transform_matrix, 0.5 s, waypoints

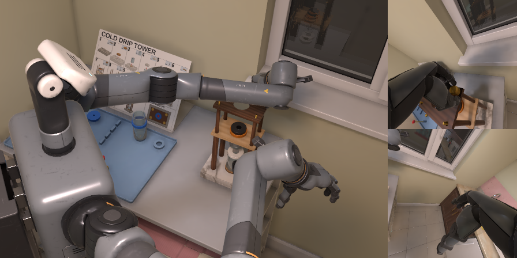R 542 -225 1337, 0 0 -100, 100 0 0, 96, tips 17 -13 122, 29 106 123, 6 107 125, -18 107 121. L 732 252 1161, 0 0 -100, -7 -100 0, 27, tips 16 -25 123, 26 -69 125, 6 -69 124, -13 -40 66. Base. Camera -14 -780 2315, 30 62 -72, 91 -40 3
right matrix: 0.001 1.000 -0.001 0.542 1.000 -0.001 0.001 -0.225 0.001 -0.001 -1.000 1.337; gripper: 0.096; thumb: 0.017 -0.013 0.122; index: 0.029 0.106 0.123; middle: 0.006 0.107 0.125; ring: -0.018 0.107 0.121
left matrix: 0.997 -0.072 -0.002 0.732 -0.072 -0.997 0.001 0.252 -0.002 -0.001 -1.000 1.161; gripper: 0.027; thumb: 0.016 -0.025 0.123; index: 0.026 -0.069 0.125; middle: 0.006 -0.069 0.124; ring: -0.013 -0.040 0.066
base: 0.000 0.000 0.000

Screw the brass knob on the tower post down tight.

right matrix: 0.001 1.000 0.000 0.542 1.000 -0.001 0.000 -0.224 0.000 0.000 -1.000 1.338
left matrix: 0.996 -0.091 -0.001 0.733 -0.091 -0.996 0.001 0.253 -0.001 -0.001 -1.000 1.161; gripper: 0.018; thumb: 0.016 -0.030 0.123; index: 0.025 -0.063 0.125; middle: 0.006 -0.065 0.124; ring: -0.013 -0.040 0.067
